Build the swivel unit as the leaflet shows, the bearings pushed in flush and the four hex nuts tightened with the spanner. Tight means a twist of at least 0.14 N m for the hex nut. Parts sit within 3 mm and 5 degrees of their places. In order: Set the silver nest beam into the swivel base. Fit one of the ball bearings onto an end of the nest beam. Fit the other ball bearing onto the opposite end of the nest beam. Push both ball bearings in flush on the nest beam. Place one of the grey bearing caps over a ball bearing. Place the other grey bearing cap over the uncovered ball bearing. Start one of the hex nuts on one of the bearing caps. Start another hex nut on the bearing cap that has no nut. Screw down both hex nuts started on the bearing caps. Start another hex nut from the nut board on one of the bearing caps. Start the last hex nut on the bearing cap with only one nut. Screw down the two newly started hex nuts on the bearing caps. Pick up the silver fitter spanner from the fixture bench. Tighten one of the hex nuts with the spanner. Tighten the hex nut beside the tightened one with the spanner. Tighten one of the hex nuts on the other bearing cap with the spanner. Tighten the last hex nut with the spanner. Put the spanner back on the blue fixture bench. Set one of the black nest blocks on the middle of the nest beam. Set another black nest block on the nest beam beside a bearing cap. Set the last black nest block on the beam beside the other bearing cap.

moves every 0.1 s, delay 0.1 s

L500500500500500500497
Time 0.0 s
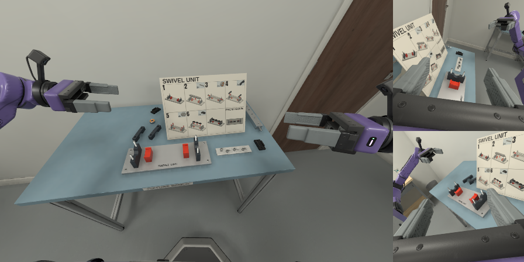C545 R551552307411521542546530583094e629594227 L435551334596520522523495403094e365565244

R502503506498502497500 L505503503501499497500
R506507516495505493493e505480503 L514508507502499493490
R513514532491510488500e507467509 L523514518505495487500
R520522547487515483493 L530520532507488481492
R527529558485520480500 L526526549508478481500
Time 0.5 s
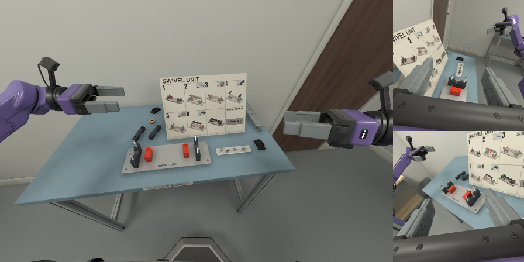C545 R553555314417531546554531578082e630589228 L440554338596511524525496403076e365565245

R532534565485524478495 L515532562508469485492
R536537568488526478500 L500539570505462493500
R538538568490526479494 L487545572501459501492
R538539567493525481500 L479550569495460509500
R538539567495525483495 L474552563491463514493
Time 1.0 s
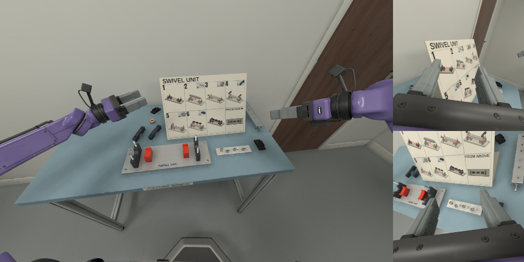C545 R566569340448562559584523550071e631571239 L443568364576494565565498424060e366565251

R537539567497524485500 L471554556486467518500
R536538566499522486495 L469556550482471520500
R534538566500520487500 L470555544477475521500
R533537567502519488500 L474554537472479521500e529455538
R529535565503516490500 L480547528470485518500e534450537
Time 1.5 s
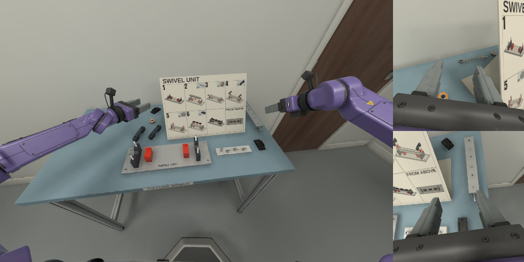C545 R581585368482572567598505520061e627559254 L432591386540527587590505457053e370566263

R523530560503512493500 L488538519470492513500e533462534
R517526556502509494500 L496531512471497507500
R508522560502506496500 L505529507477500502500
R500519567502503498500 L508528506484502500500
R486514568501497501500 L507522505491501499500
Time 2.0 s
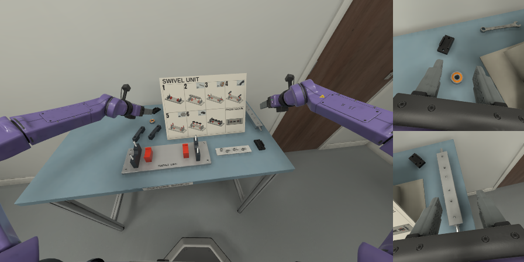C545 R588597394499571570600496506061e616554273 L429607393527564572593503463053e382553277

R475509562500493503500 L503512504
R473510544500492504500 L501504501
R479514525501494503500
R489514510
hold
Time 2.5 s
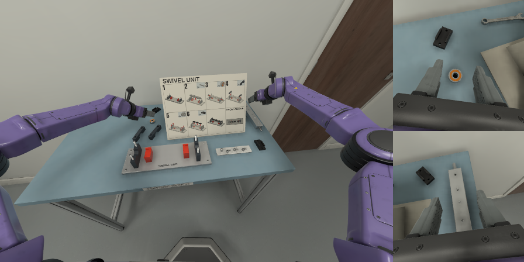C545 R580603414491572569599499513061e598560292 L430611394528568568593500462053e385554281

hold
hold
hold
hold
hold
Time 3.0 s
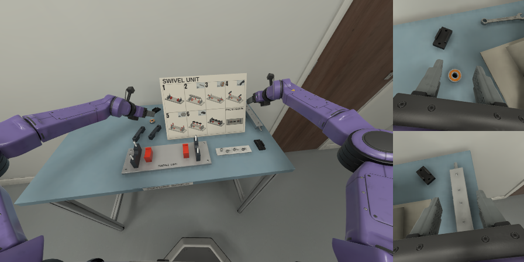C545 R579605414491571570599499514061e597562293 L430611394528568568593500462053e385554281

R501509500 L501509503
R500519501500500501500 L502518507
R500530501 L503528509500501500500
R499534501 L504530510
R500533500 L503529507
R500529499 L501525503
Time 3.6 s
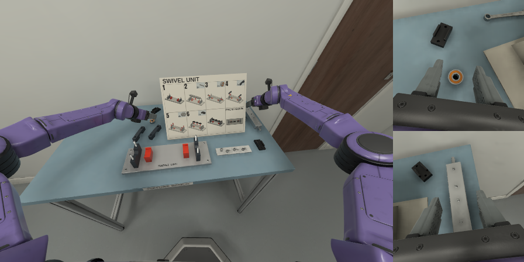C545 R579612415490571570599500514061e597565293 L431619396528568568592500462053e387558284

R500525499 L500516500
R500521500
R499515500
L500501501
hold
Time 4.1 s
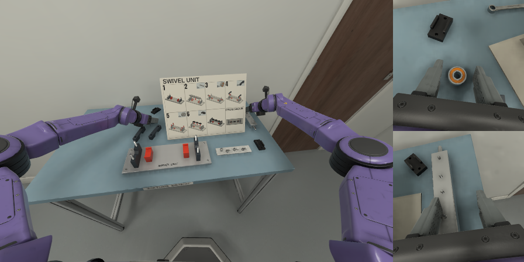C545 R579620415489569571599501514061e598569295 L432625398528567568592500462053e388561287

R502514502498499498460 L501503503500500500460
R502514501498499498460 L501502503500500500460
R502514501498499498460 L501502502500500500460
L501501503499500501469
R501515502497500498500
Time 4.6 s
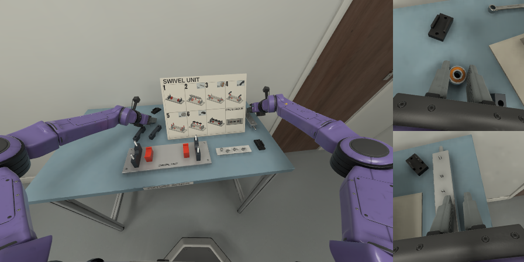C545 R579620415488569572599501515019e598569295 L432625398529567569592500462031e388561287

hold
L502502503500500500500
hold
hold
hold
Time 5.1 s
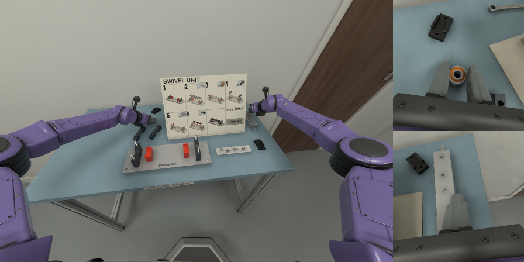C545 R579620415489569571599501515000e598569295 L432625398528567568592500462030e388561287

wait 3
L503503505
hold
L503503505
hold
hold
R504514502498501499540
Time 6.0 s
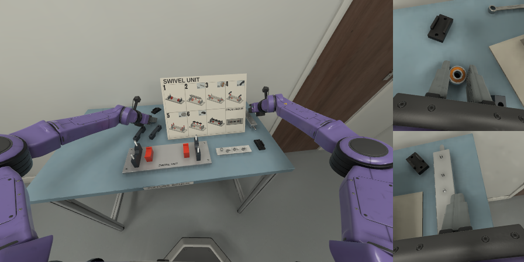C545 R579620415489569571599501515000e598569295 L432625399528567569592500462030e389561288

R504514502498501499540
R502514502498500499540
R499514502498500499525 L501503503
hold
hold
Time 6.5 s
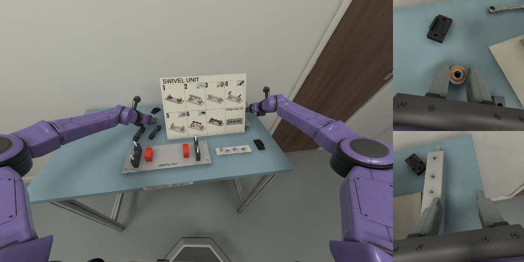C545 R579620415488569572599502514059e598570295 L432625399528567569592500462030e389561287

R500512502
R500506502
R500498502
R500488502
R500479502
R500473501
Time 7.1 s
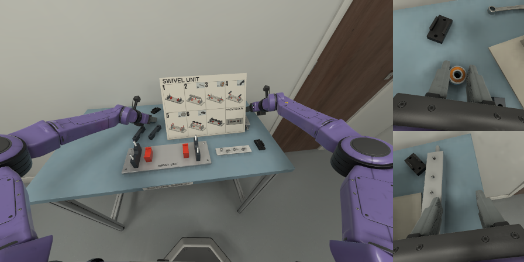C545 R579618415489570570599501514059e598569294 L432625398529567568592500462030e388561286

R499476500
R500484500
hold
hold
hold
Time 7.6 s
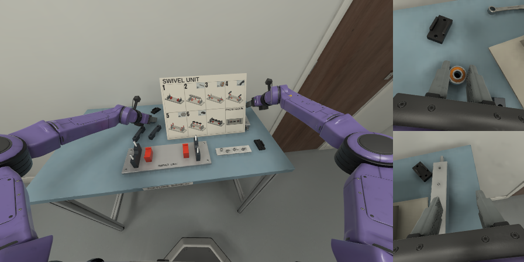C545 R579611415490570570599500514059e598565294 L432625398528567568592500462030e388561287

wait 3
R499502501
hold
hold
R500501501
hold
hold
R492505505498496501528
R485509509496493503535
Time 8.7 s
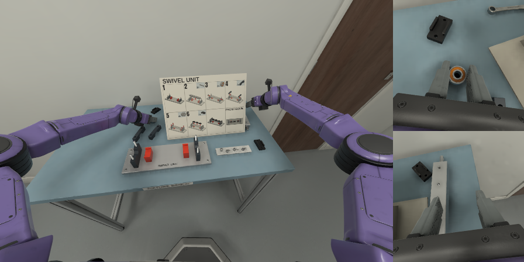C545 R579611415490570570599500514059e597565294 L432625398528567568592500462030e388561287

R478514512495490504500
R476516512495490505500
R480518509496491504500
R486519507498494503500
R492520504
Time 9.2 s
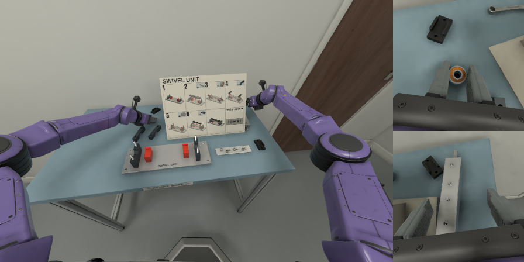C545 R572616419478574564596507526094e587571300 L432625398529567568592500462030e388561286

R496519502
R500517501
R503514500500501499500
R507509500500503498500
R510504499500504497497
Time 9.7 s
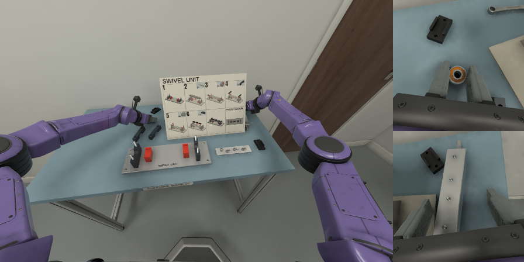C545 R570623419475574563596508528094e583576301 L432625398528567568592500462030e388561286

R512501498501505497500
R514500498501505496495
R513500498501505497500
R510501498500504497490
R508501499500503498500
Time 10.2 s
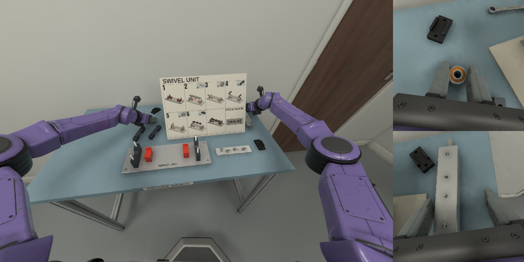C545 R574624419483574565598504522086e587574300 L432625398528567568592500462030e388561287

R504501499500502499489
R505501499500502499500
R503501499500501499489
R504500499500501499500
R503500499500501499489
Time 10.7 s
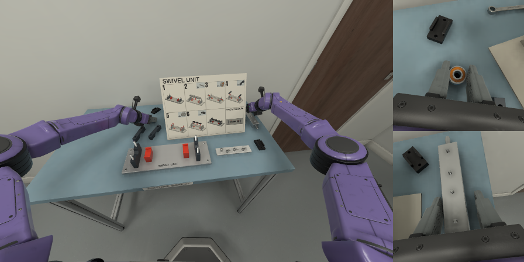C545 R577624418487574566598501518054e589573299 L432625398529567568592500462030e388561287

R503500499
R502501499
hold
R502501500
hold
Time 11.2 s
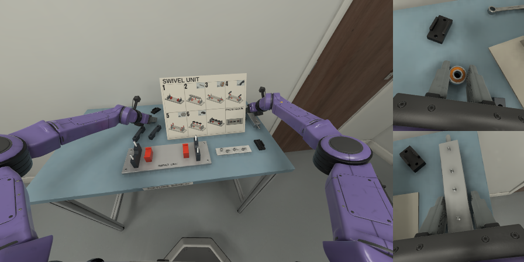C545 R578624417488574566598500517043e591572298 L432625398529567568592500462030e388561287

R501500500500501500460
R501500501500501500460
R501500501500501500460
R500500501500500500490
R500500501500500500490
R500500501500500500490
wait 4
R501490499 L500493500
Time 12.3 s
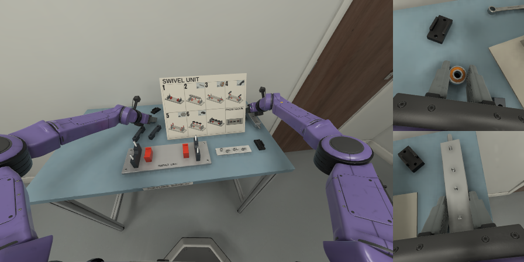C545 R578624417489574566599500517038e591572298 L432625398528567568592500462030e388561286

R504479496 L498482500
R511467488500500501500 L489469500499500501500
R518460476502501503500 L479462498498501501500
R526456459503501505500 L472465496498502502500
R531456446503500506500 L473474497498502502500
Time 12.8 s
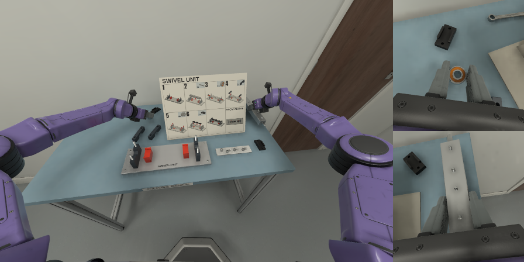C545 R582615412488574566599502516038e596567294 L428616398528569567592500461030e387558284

R532457437503499507500 L481485498498502501500
R529458433502498507500 L490493499
R522458430501497507500
R513457429501495506500
R501457427500492504500
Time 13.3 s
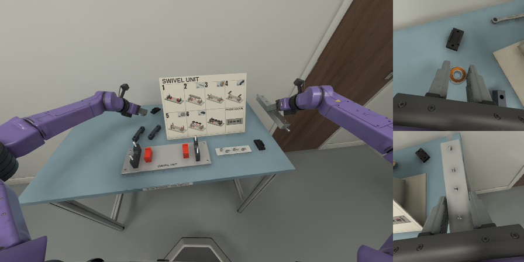C545 R594599387480571568598510518038e619561270 L422611398529571565591500459030e384558282

R489457428500489503500
R473459431499485501500
R458463436498482499500
R443469444497479497500
R433475452497477496500
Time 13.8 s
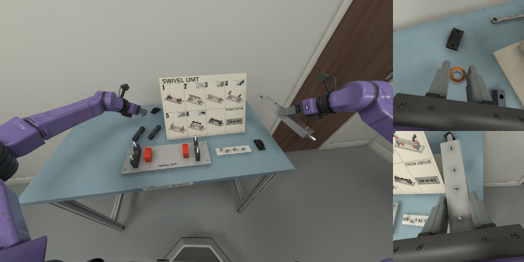C545 R586583358467572561593513535038e629566248 L422611398528571565591501459030e384558282

R425480460498475496500
R421485466498474495500
R417489472499474495500
R416493476499474495500
R414497481500474496500e480476538
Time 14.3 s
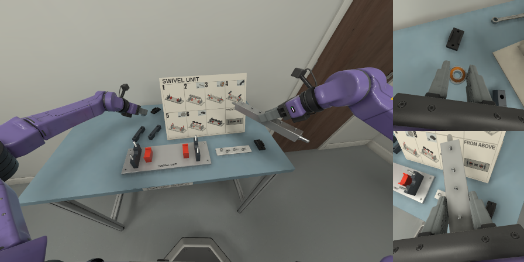C545 R556577343453576544576509565038e627560251 L422611398528571565591501459030e384558282

R414500484500473497500e475477543
R414502487501473498500
R415504489501473499500
R415506490502474500500
R415507491502474501500
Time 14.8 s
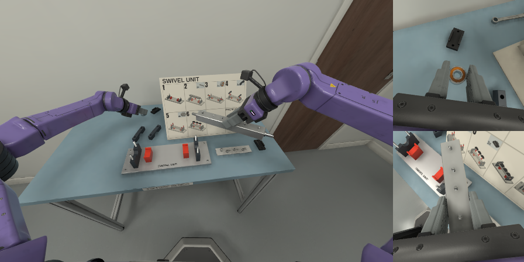C545 R521578337444579524546506589038e617550269 L422611398528571565591501459030e385558282

R416509493502474502500
R416511494503474502500
R417514495503474503500
R418517495503475504500
R423520496503476505500
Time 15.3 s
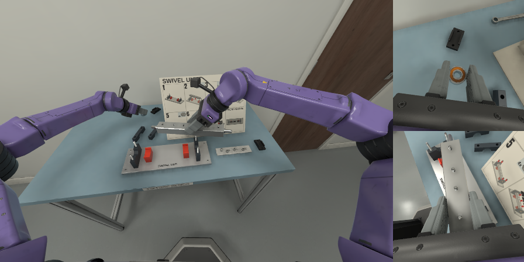C545 R486584335437578504510503599038e595548289 L422611398528571565591501459030e385558282

R433523497503480506500
R453525498503486505500
R473525498502492504500
R489517499
R497508499
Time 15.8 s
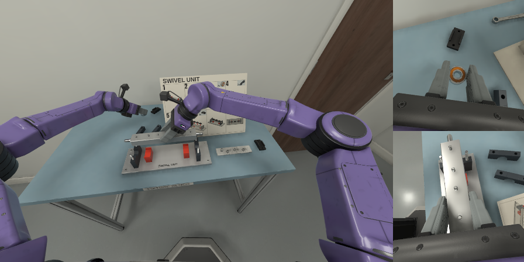C545 R464594334434574491487500599038e576555300 L422611398529571565591500459030e385558282

hold
hold
hold
hold
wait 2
R501497499 L500498497
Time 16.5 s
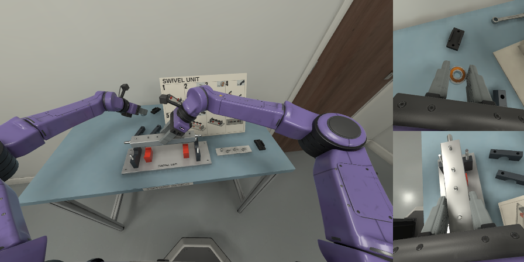C545 R463596334433574491486500599038e575557301 L422611398529571565591500459030e385558282

R501496498 L499497496
L499497496
hold
hold
hold
R501507500500500500500
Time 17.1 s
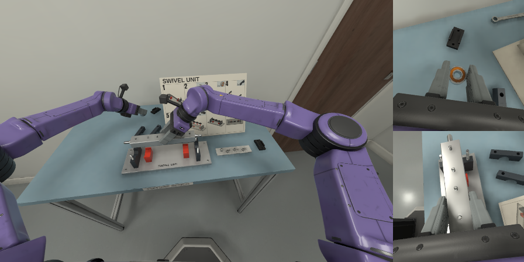C545 R463596334433574491486500599038e575557301 L422611397529571565591501459030e384558281

R501516499500500499500
R502525499500500497500
R502527499500500497500
R502524500
R501518499500500499500
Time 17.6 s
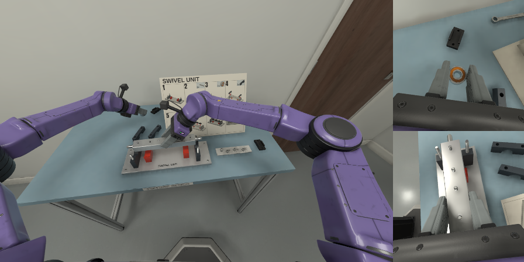C545 R464603334435576491486500599038e574559302 L422611397529571565591500459030e384558281

R500511499
R498506498
R498503499500500501500
R498501499500500502500
R500502500500500503500
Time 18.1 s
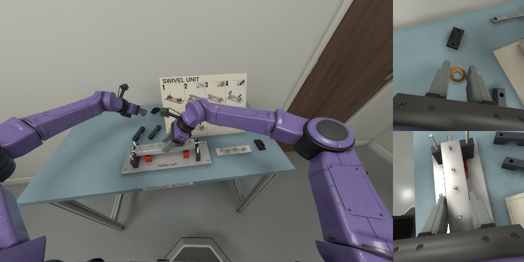C545 R463609334436576491486501599038e574562302 L422611397529571565591500459030e384558281

R501503499500500503500
R502506499500500503500
R502507499
hold
hold
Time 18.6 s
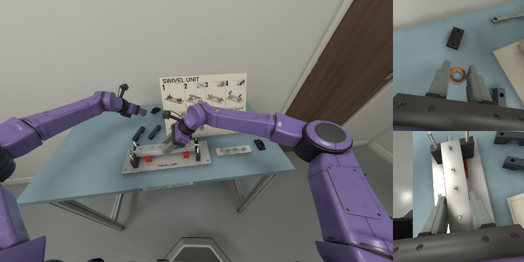C545 R463612334433574491486500599038e575565302 L422611397529571565591500459030e384558281

hold
hold
R500500499500500500513 L500499499
R500498499
R500491499
R501484499e498489499
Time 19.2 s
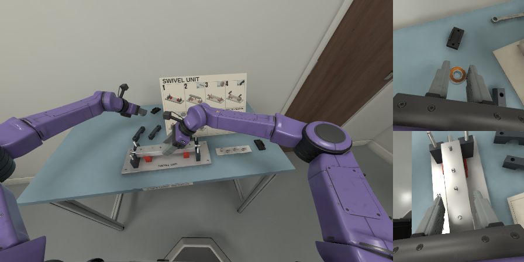C545 R463612334433574491486500599051e575565303 L421611397529571565591500459030e384558281

R503477498
R505474495499499501500
R508477492499499503500
R510482491
R508491492499500503500
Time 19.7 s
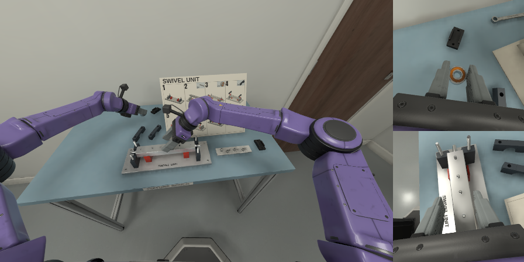C545 R465604333433573490486500599051e577561302 L422611397529571565591500459030e384558281

R505495496
R501499498
hold
hold
hold
hold
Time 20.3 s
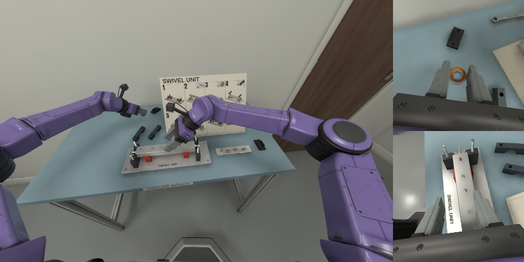C545 R466601331431571489486501599051e580561301 L421611397529571565591501459030e384558281

hold
R500496500e499494500 L500495500e501493500
R500488500e499487500 L500488500e501486500
R500479500e499479500 L500478500e501477500
R501470499e500473500 L500471499e500473499
R501466499e500470500 L500466499e500470499
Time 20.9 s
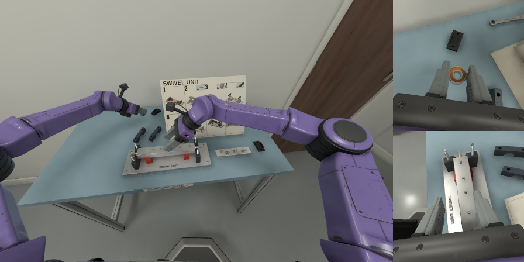C545 R466601331431571489486501599051e580561300 L421610397529571565591500459030e384558281

R500466500e500469500 L500467499e500470499
R500470500e499471500 L500470500e500471500
R500471500e499472500 L500471500e500472500
R500474500e500473500 L500474500e500473500
R500474500e500473500 L500473500e500473500
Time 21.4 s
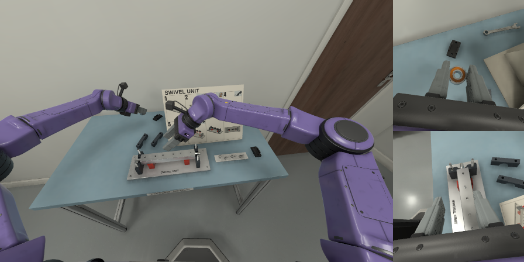C545 R466599331431571489486501599051e580561300 L421609397529571565591500459030e384558281

R500475500e500474500 L501475500e500474500
R500479499e500476501 L500479500e500475500
R500487500 L500487500
hold
hold
